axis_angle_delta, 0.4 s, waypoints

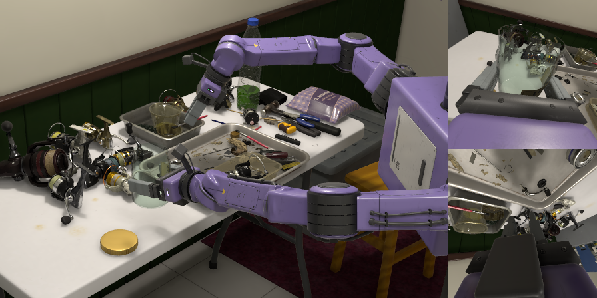R 521 -524 132, 48 0 -88, 16 98 9, 30. L 653 -213 133, 64 -73 -24, -75 -66 0, 88. Camera 749 1263 998, -16 -87 -47, -99 15 4

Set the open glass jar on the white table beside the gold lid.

right position: -6.3 -12.0 -1.0; rotation: 0.52 -0.06 -0.85 58.3
left position: 2.2 -3.0 -6.5; rotation: -0.01 -0.17 0.99 2.9; gripper: 7.8
